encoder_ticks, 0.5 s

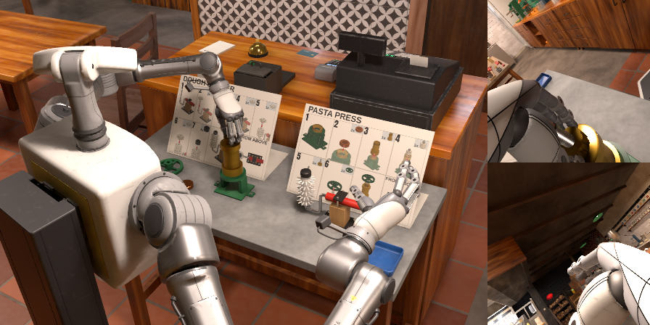R joints -33 53 37 128 -115 1 -108, 452 -435 448, 79 62 2, 55 -72 43, 104, tips 9 -10 133, 25 112 135, 7 113 135, -11 113 131. L joints 64 58 -58 91 116 -73 -64, 636 220 212, 1 0 -100, 23 97 0, 32, tips 15 -26 134, 26 -75 136, 6 -75 135, -11 -47 60. Torso joints 809. Base. Camera -427 -936 1174, 58 59 -56, 69 -72 -6
1674,2652,2468,3499,740,2064,816,104,9,-10,133,25,112,135,7,113,135,-11,113,131,2781,2710,1383,3084,3363,1215,1324,32,15,-26,134,26,-75,136,6,-75,135,-11,-47,60,809,0,0,2048

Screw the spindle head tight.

1670,2653,2468,3500,740,2059,817,104,9,-10,133,25,112,135,7,113,135,-11,113,131,2873,2559,1333,2886,3382,856,824,17,14,-34,133,25,-70,135,6,-70,134,-11,-47,60,810,0,0,2048
